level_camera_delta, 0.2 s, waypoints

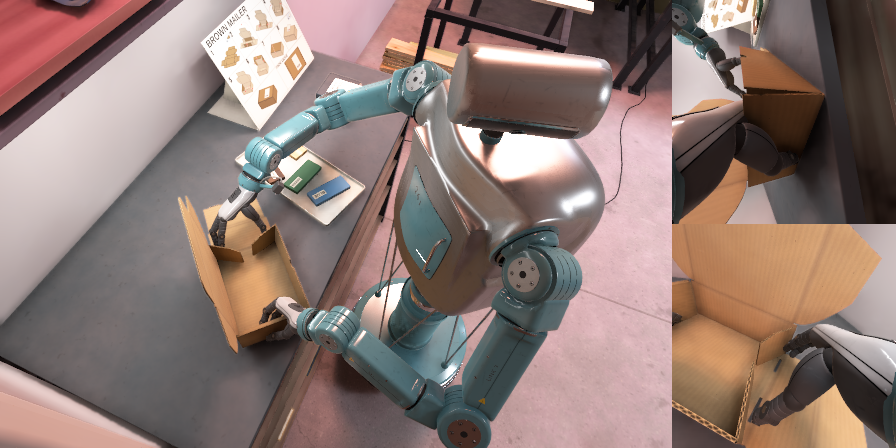R -190 912 555, 17 90 -39, -91 0 -41, 96, tips 16 -11 123, 21 102 125, 4 102 125. L -105 934 326, -60 76 -26, 41 1 -91, 3, tips 15 -33 124, 21 -51 125, 6 -52 125. Base. Camera 957, 4 83 55, 100 -5 0

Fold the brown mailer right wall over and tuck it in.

R487500548494494501479t499515502i500489500m500489500 L501510497498500502497t504468485i498522488m499509495 B500500500
